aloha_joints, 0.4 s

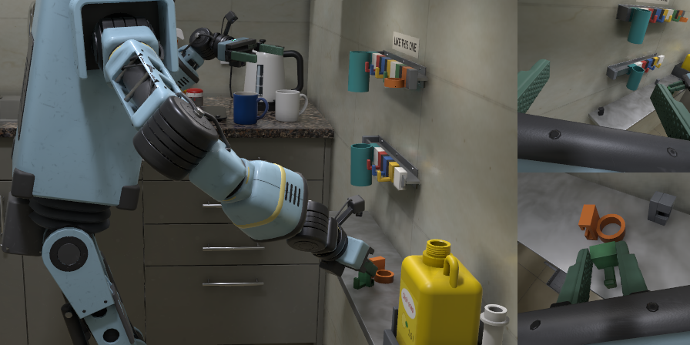R joints 14 75 -41 99 -51 5 -67, 436 -416 39, 72 39 -58, 48 -88 0, 27. L joints 21 39 13 121 -82 58 -40, 456 264 370, 59 -80 -7, -80 -59 -9, 110. Torso joints 502. Base. Camera -166 -1626 572, 30 92 -25, 95 -30 2
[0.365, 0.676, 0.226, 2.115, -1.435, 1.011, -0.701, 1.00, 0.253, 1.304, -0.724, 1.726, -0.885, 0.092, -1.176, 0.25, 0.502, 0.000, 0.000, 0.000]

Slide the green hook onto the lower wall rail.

[0.365, 0.676, 0.226, 2.115, -1.436, 1.011, -0.701, 1.00, 0.506, 1.398, -1.012, 1.800, -0.898, -0.002, -1.050, 0.00, 0.502, 0.000, 0.000, 0.000]
